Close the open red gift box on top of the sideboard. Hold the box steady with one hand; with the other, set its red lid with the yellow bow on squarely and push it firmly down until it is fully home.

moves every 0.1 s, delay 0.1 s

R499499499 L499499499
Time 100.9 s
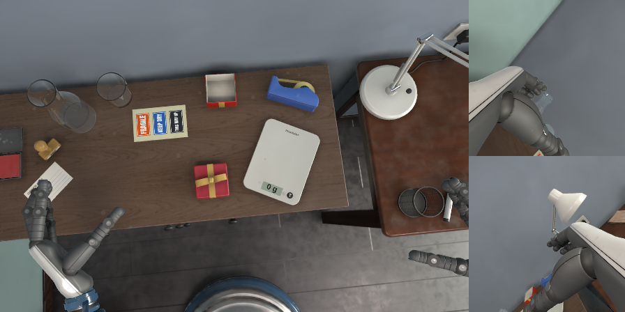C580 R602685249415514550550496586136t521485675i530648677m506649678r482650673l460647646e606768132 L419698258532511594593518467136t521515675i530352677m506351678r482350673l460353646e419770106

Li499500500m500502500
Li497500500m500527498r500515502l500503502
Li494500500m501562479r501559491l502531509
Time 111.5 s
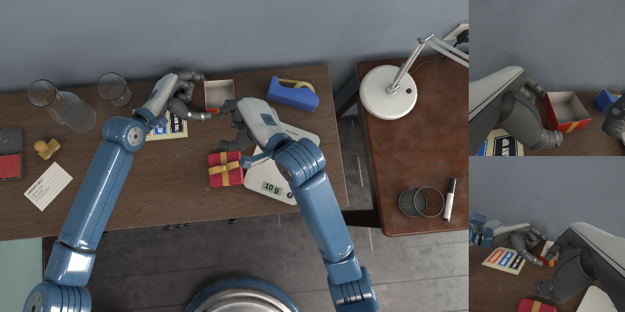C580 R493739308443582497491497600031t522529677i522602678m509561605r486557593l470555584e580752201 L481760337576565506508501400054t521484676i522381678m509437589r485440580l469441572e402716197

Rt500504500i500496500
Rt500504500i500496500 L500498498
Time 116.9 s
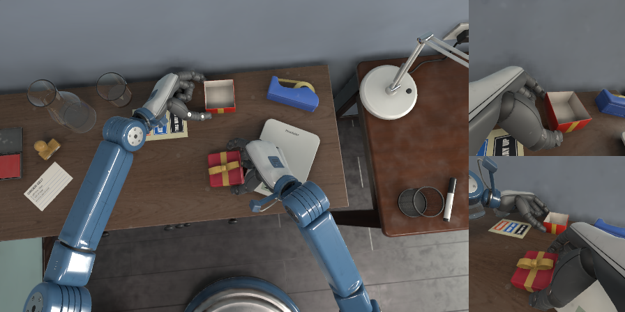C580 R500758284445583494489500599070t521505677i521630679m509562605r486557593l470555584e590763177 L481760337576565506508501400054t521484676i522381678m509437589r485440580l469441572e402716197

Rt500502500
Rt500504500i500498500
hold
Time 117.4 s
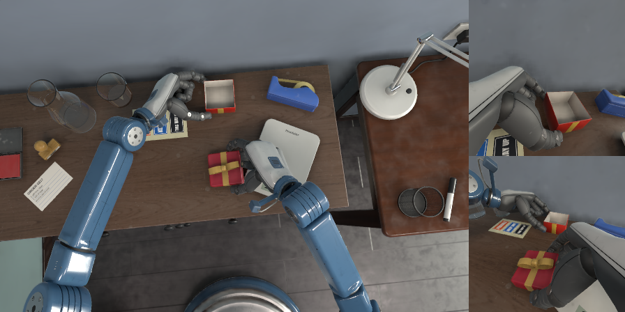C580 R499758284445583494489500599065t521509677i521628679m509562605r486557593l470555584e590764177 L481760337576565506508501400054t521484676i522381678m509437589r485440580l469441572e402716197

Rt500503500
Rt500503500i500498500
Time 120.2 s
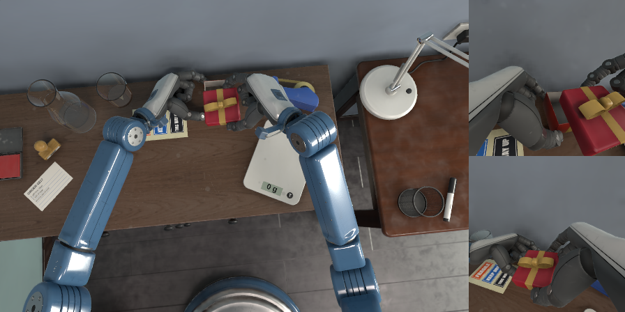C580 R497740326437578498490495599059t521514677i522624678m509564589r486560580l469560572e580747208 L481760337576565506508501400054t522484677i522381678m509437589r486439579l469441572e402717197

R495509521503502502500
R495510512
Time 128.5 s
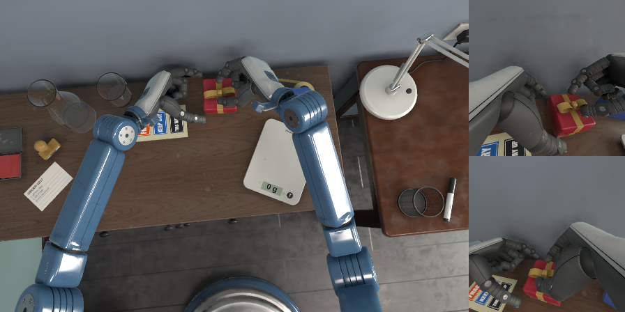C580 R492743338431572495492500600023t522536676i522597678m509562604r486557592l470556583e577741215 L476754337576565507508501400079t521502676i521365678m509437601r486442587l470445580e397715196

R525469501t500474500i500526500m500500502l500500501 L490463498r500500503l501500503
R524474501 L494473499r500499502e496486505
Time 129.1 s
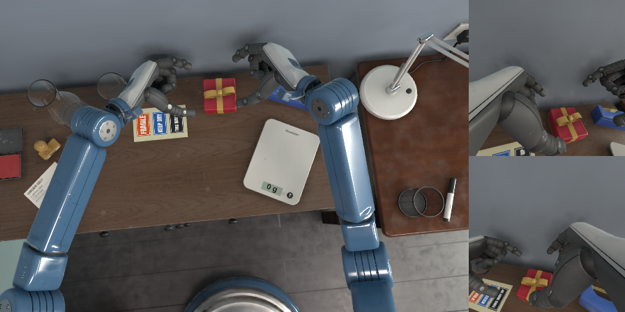C580 R504727339431572495492500600068t521505677i521627678m509562606r486557594l470556584e585736219 L471737337575565507508501400076t521500676i521367678m509439605r486444593l470444585e391708196

hold
hold
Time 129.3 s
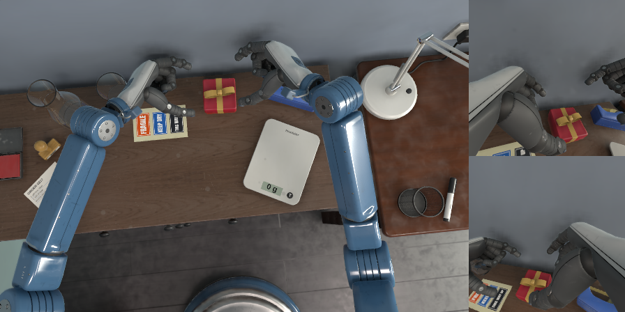C580 R505726339431572494492500600068t521505677i521627678m509562606r486557594l470556584e585735220 L471737337575565506508501400076t521500676i521367678m509439605r486443594l470444585e391708196

R500498499 L500499498
hold
hold
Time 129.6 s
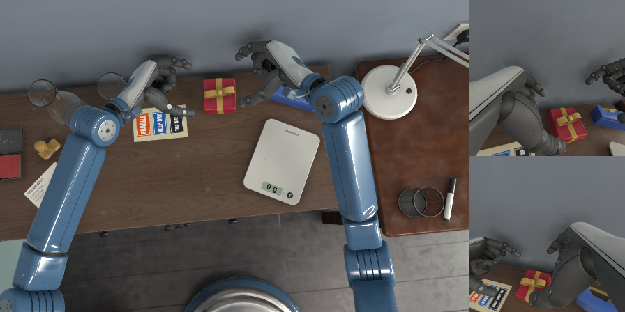C580 R506726339431572494492500600068t521505677i521627678m509562606r486557594l470556584e585735220 L472737336576565506508501400076t521500676i521367678m509439605r486443594l470444585e391708196

hold
hold
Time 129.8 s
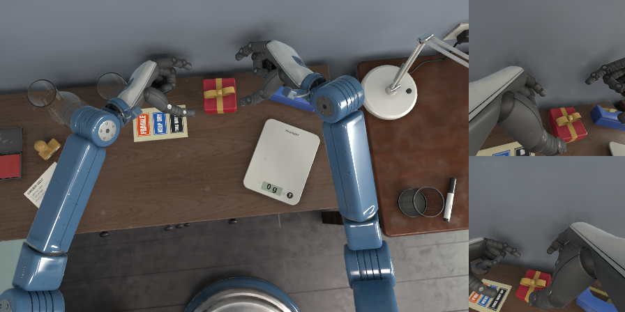C580 R506726339431572494492500600068t521505677i521627678m509562606r486557594l470556584e585735220 L472737336576565506508501400076t521500676i521367678m509439605r486443594l470444585e391708196

hold
hold
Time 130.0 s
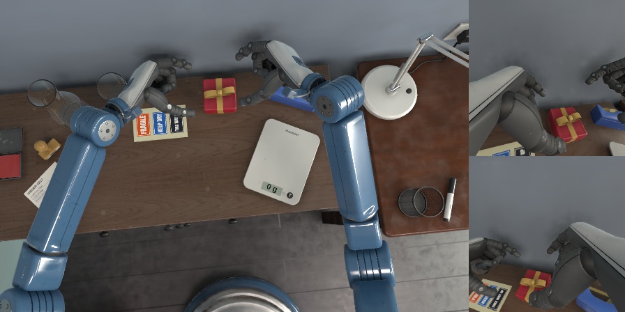C580 R506726339431572494492500600068t521505677i521627678m509562606r486557594l470556584e585735220 L472737336576565506508501400076t521500676i521367678m509439605r486443594l470444585e391708196

hold
hold
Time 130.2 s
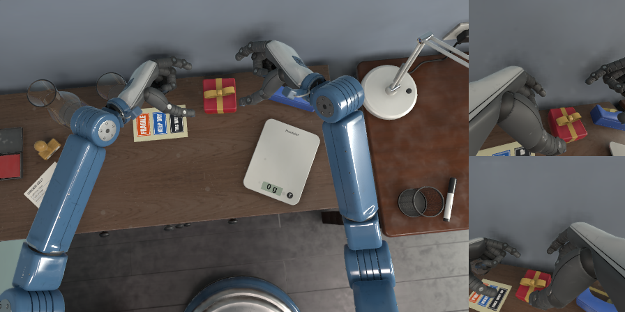C580 R506726339431572494492500600068t521505677i521627678m509562606r486557594l470556584e585735220 L471737336576565506508501400076t521500676i521367678m509439605r486443594l470444585e391708196

hold
hold
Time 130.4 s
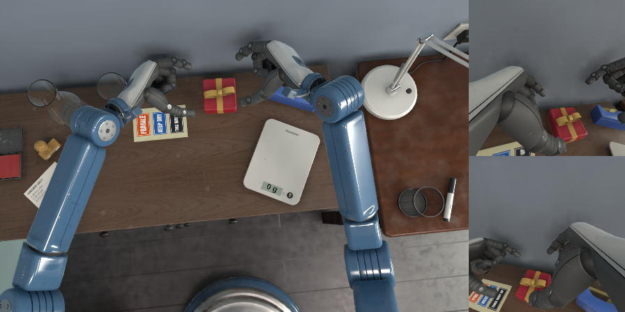C580 R506726339431572494492500600068t521505677i521627678m509562606r486557594l470556584e585735220 L471737336576565506508501400076t521500676i521367678m509439605r486443594l470444585e391708196

done
